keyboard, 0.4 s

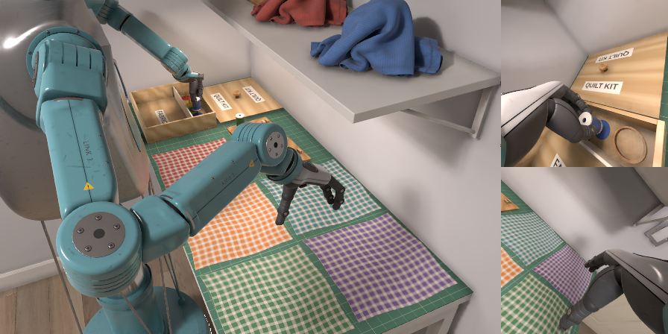R 88 557 607, 0 100 0, 91 0 41, 96, tips 15 -12 123, 21 106 124, 4 106 125. L -227 716 1399, 2 100 1, -20 1 -98, 23, tips 15 -25 124, 21 -61 126, 4 -65 125. Base. Camera 1587, -2 59 80, 100 4 0

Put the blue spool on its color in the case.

L> f10 x15
